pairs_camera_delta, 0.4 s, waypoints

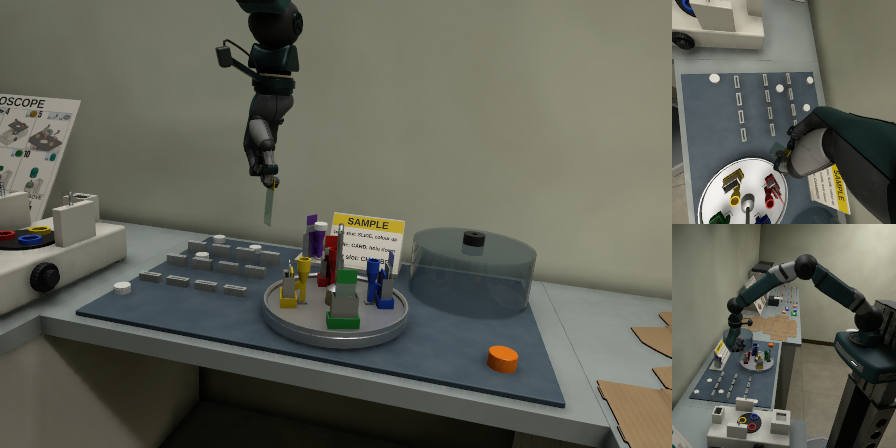R -103 -62 738, 21 93 -31, -39 37 84, 0, tips 16 46 117, 21 42 64, 5 45 116. Base. Camera 313, 7 -96 -26

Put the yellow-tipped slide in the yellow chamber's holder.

position x=+29 y=+27 z=-53 rotation rx=-1.3 ry=+17.6 rz=+4.8 thumb thumb_x=-13 thumb_y=+2 thumb_z=-3 index index_x=+0 index_y=-1 index_z=+0 middle middle_x=+0 middle_y=-4 middle_z=-4 | base forward=+0 left=+0 turn_left=+0.0
